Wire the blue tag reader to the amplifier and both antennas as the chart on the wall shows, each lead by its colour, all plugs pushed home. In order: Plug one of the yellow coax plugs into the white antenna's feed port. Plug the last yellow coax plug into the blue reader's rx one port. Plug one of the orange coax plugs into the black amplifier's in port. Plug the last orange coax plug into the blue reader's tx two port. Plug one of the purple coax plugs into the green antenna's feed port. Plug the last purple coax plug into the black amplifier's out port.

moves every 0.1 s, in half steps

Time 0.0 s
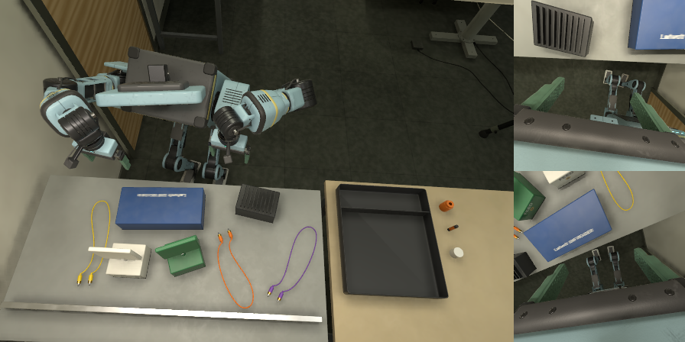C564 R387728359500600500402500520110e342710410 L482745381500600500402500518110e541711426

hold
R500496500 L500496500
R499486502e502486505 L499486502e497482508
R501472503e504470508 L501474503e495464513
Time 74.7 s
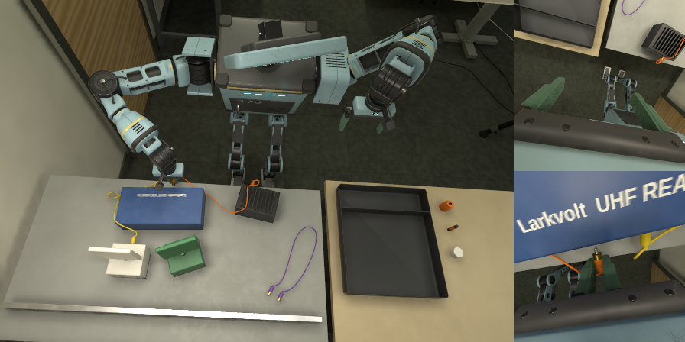C564 R423799376499600501400499496013e371719427 L585703390499600500400499500110e628664452

R510506489
R503502486
R501500485
R501500485
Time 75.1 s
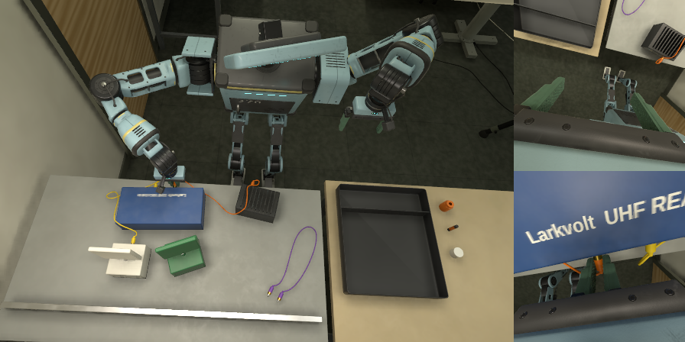C564 R424800373499600500400500496013e373719424 L585703390499600500400499500110e628664452

R501500485498498499500e509492488
R502500484
R498500482
R497500484
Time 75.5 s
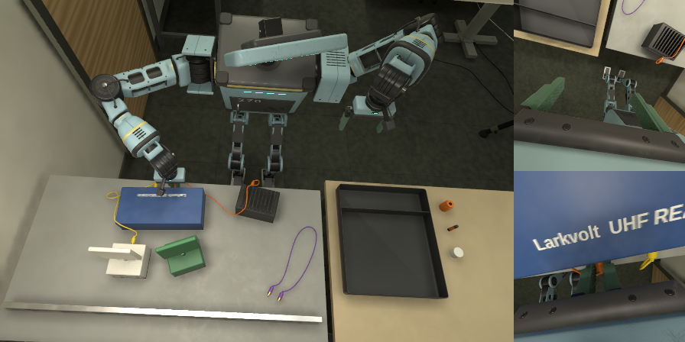C564 R424800371500600501400500495013e374718422 L585703390499600500400499500110e628663452

R497500484
R497500484
hold
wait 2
R498500495
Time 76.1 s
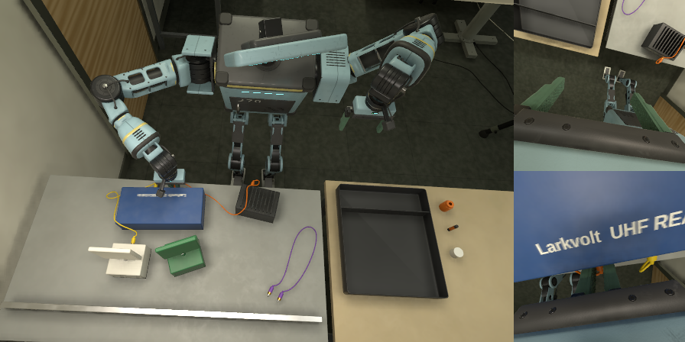C564 R424800370500600501400500495013e374718421 L585703390499600500400499500110e628663452

R496500499
R497500501
R497500503
hold
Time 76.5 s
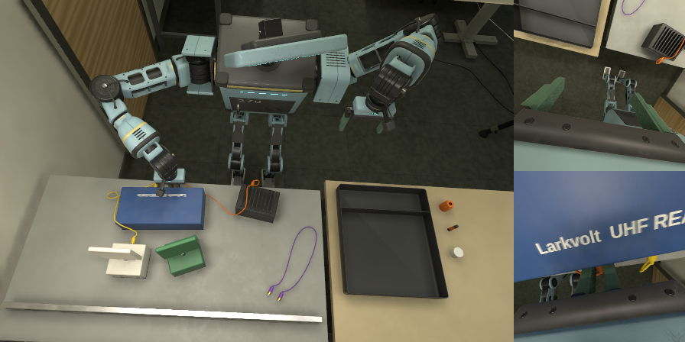C564 R424800370500600500400500495013e374718422 L585703390499600500400499500110e628663452

hold
R500500500500500500500
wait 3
R499500502500500500514
R499500502500500500513
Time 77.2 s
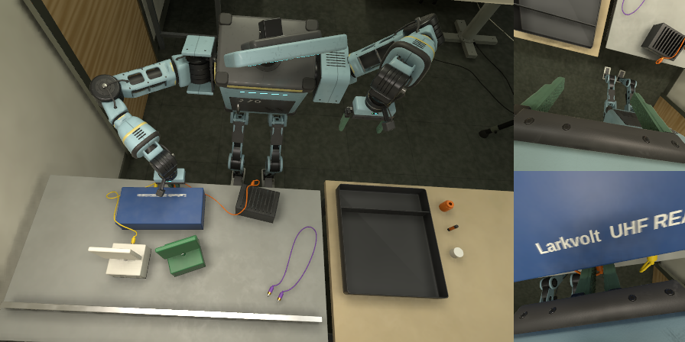C564 R424800370500600499400500495014e374718422 L585703390499600500400499500110e628663452

hold
hold
R500496500500500500510
R497486501502500501500
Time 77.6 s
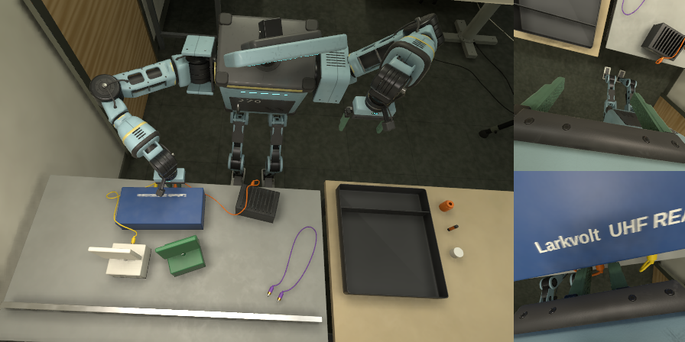C564 R424799370500600499400500495028e374718422 L585703390499600500400499500110e628663452

R497468503502502501500
R502446501500504500500
R507428498500506500500
R511414493502512501500
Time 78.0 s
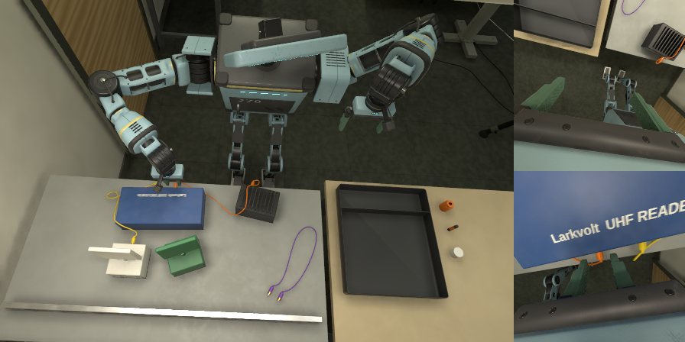C564 R425789370500600500400500498036e373715424 L585703390499600500400499500110e628663452

R514412490502516501500e508466496
R519420488500520500500e515460488
R524440486500524500500e517466483
R530470483502528501500e518482475
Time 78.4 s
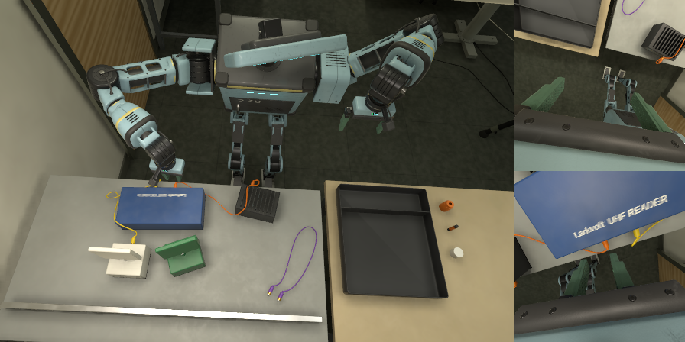C564 R429772368500600500401500513036e375708422 L585704390499600500400499500110e628664452

R531496479502530501500e523490466
R530520481502530501500
R527532484500528500500
R519530488500520500500
